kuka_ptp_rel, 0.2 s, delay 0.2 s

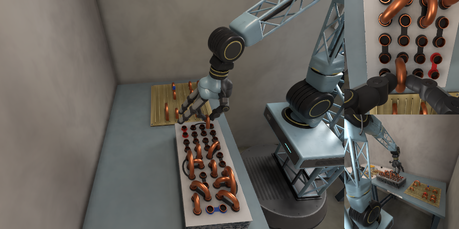R joints -9 -1 5 119 -2 56 15, 538 117 173, 12 0 -99, 99 1 12, 9, tips 0 -18 175, 30 107 171, 0 15 178, -30 98 176. Torso joints 287. Base. Camera 684 685 694, -1 -75 -66, -100 6 -5

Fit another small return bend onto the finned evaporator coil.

PTP_REL {A1 -2.39, A2 2.62, A3 2.20, A4 -4.18, A5 -0.80, A6 1.75, A7 4.92}
GRIP(0.0)
